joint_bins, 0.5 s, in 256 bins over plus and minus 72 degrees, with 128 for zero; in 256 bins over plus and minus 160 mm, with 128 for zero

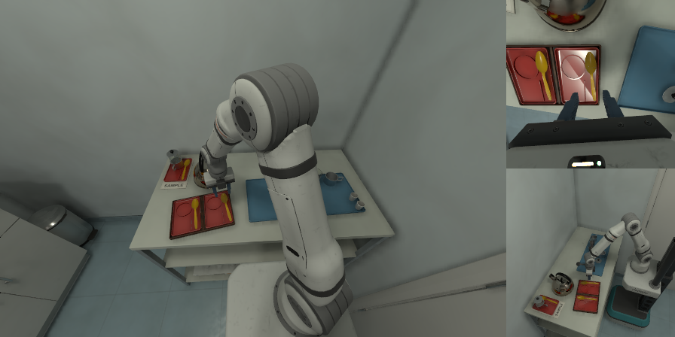R joints -33 24 117 1 39 17, 443 253 974, 0 1 -100, 27 -96 -1, 45. Torso joints 539. Base. Camera 4 146 1571, 69 -4 -72, -6 -100 0

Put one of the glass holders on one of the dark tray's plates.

154 123 135 128 125 95 185 128 128 128 128
